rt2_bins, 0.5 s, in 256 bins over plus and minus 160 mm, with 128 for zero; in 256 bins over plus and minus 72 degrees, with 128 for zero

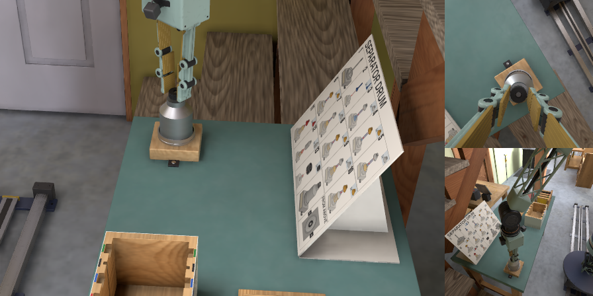R 656 478 163, 0 -1 -100, -76 65 0, 37. Camera 782 -827 971, -1 80 -60, 100 4 3

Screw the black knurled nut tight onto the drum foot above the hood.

0 128 127 128 129 128 154 191
